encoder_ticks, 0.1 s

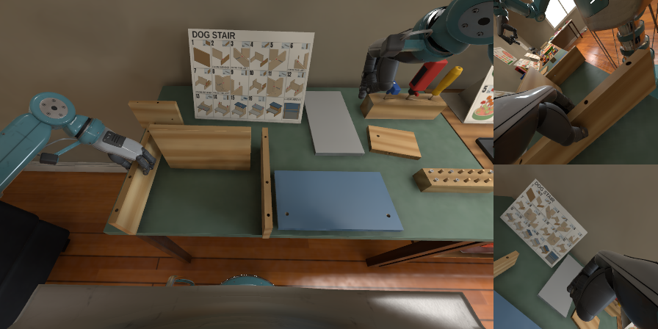R joints 75 52 -48 120 58 -98 54, 495 -239 1102, 0 0 -100, 100 0 0, 0, tips 21 44 80, 18 46 124, 6 44 75. L joints 36 53 -28 92 93 -85 -72, 432 305 889, 0 0 -100, 1 100 0, 12, tips 16 -31 125, 22 -59 125, 5 -59 125. Torso joints 323. Base. Camera 133 1 1367, 56 1 -83, 2 -100 0
2906,2635,1498,3417,2706,932,2657,0,21,44,80,18,46,124,6,44,75,2453,2649,1729,3093,3110,1080,1233,12,16,-31,125,22,-59,125,5,-59,125,323,0,0,2048

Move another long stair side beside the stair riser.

2908,2636,1499,3419,2707,930,2658,0,21,44,80,17,48,124,6,44,75,2441,2648,1726,3090,3105,1095,1220,0,17,-49,119,21,-47,121,5,-52,122,323,0,0,2048
